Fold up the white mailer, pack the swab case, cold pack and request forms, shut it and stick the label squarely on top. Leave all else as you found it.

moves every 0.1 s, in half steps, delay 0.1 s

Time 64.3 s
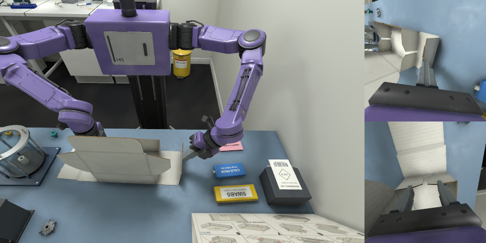C547 R428640345500600500503500600060e360565389 L505641342437577502577563497000e567566413

L502558498500500504540
L508540497500500502540
R498514500 L506520499500500500540
L500508498500500500530
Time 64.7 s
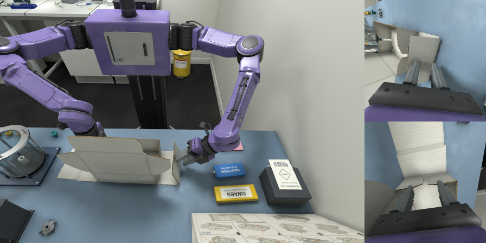C547 R427640345500600500503500600060e359565390 L503648342433574502574567497040e566570411

hold
hold
L492498499
L460482499
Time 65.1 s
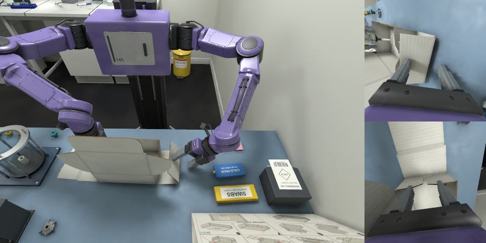C547 R427640345500600500503500600060e359565389 L504649342433574502574567497070e566570411

L421462501500500496500
L401446502500500480500
L407444501500500464464
L439460501498500466500
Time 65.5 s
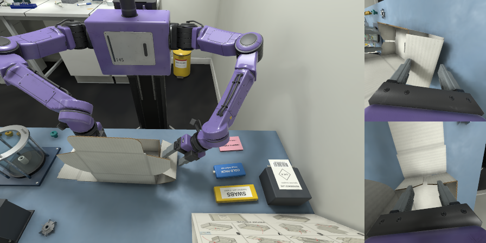C547 R428640345500600500503500600060e359565389 L492643342436577502577564497070e564566409

L468480500
hold
L496500498
L476500499e491502491
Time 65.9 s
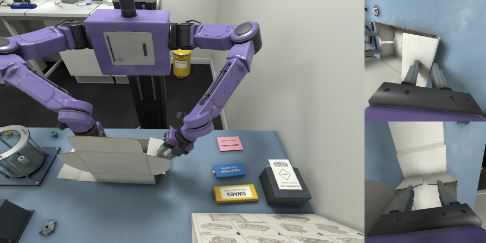C547 R427640345500600500503500600060e360565389 L487639343447585501584553497034e558557405

L454500498500500496500e474492481
L450514500501500474497e442466465
L464534500498498451500e407440455
L482554496487494440500e392426459
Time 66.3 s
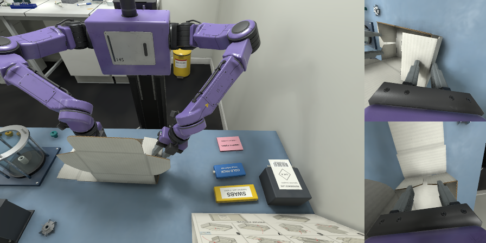C547 R427640345500600500503500600060e360565389 L481638343452588501588548497031e555555403

L495568491473490440500e385422470
L499584488458490451500
L498564480446490463500
L502542486451494476500e346420506
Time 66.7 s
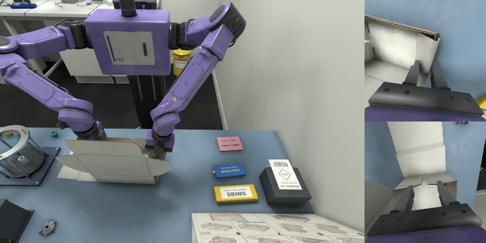C547 R427640345500600500503500600060e359565390 L479647342482597485598518497031e537543397

L505526491462496483500e353438513
L505518491471498489500e353456521
L511518495479498489500e371474519
L510518497481500490497e427492507
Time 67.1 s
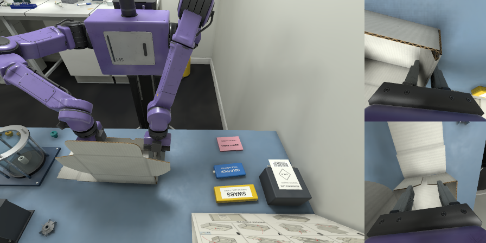C547 R427640345500600499503501600060e359565390 L480651340492593463600508497031e513531398

L509514495483500490500e476506499
L511514493487500490500e493510493
L511512491493500491500e488508497
L509510493499500494471e486504498
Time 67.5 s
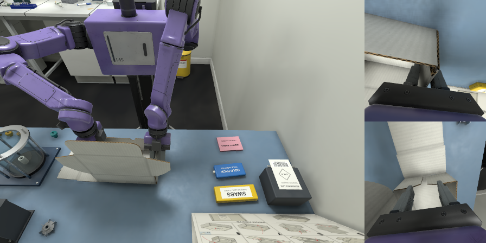C547 R427639345500600499503501600060e359565390 L481653340496589455600503496029e504530399

Le492502499
hold
hold
hold
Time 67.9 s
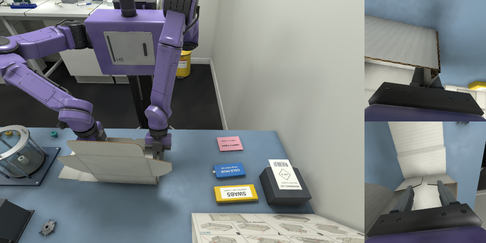C547 R427640345500600499503501600060e359565390 L482653340498589455600500496013e502531399

L498512496500498500508
L498520496
L498528496
L498536496500498500508
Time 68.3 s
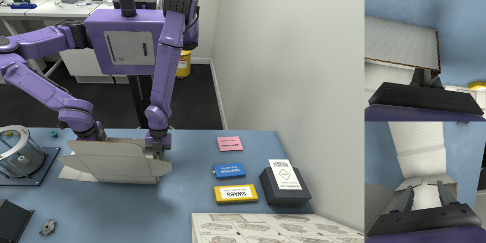C547 R427640345500600499503501600060e359565389 L482653340498589454600500496014e502531399

L498540496502498500508
L498540496
hold
L499532494496502500508
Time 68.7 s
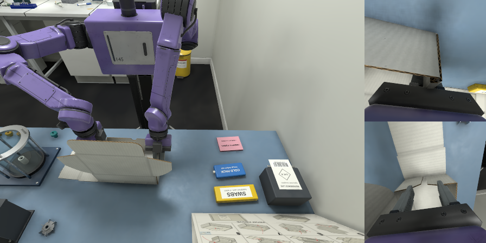C547 R427640345501600499503501600060e359565389 L482656340499590456600500497014e501532398

hold
L499528494
L499516494
L497502494
L497498494
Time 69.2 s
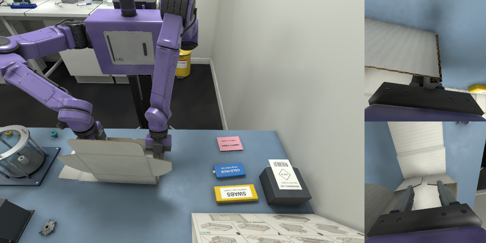C547 R427640345501600500503500600059e359565389 L482656340499590456600500497014e500532398

hold
L497500494
hold
hold
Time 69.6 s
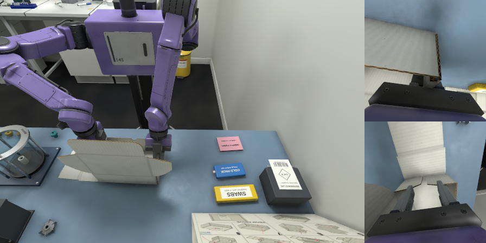C547 R427640345500600500503500600059e359565390 L482655340499590456600500496014e501532399

R498488496e496502502 L498498498498500502490
R496466498500504500500 L500496500
R486460498500528500500
R475468503500556500500
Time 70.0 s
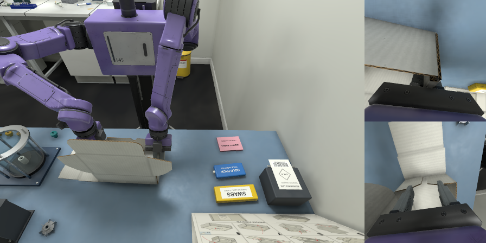C547 R427638345500600500504500600060e359565390 L482655340498589455600500496013e503532399

R465484506500578500500e478472515
R461492507500588500500e476474517 L506498501
R459496505500590500500e474476519 L539500497
R459498505500590500497e478472519 L577500495
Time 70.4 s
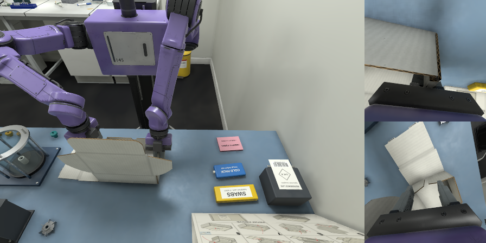C547 R423634345500600500539500592060e356560392 L482655340498589455600500496013e504531398

R461500505500590500500e478476519 L609500495
R463502506500590500490e480480518 L613500497
R463506504500590500500 L585500498
R461512503500588500490
